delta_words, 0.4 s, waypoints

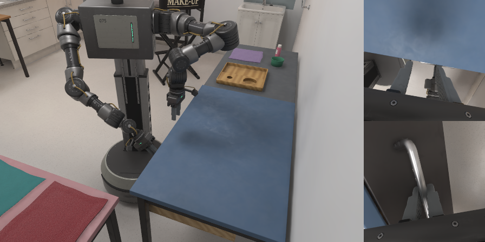R -106 939 991, 69 67 -27, -63 74 24, 12. L -14 731 1051, -2 100 -7, -36 -7 -93, 42. Base. Camera 1668, 1 59 81, 100 -2 0

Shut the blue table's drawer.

R right 2 up 1 near 2 cw 1 open 20 L right 1 down 1 near 1 tipaway 0 B500500500
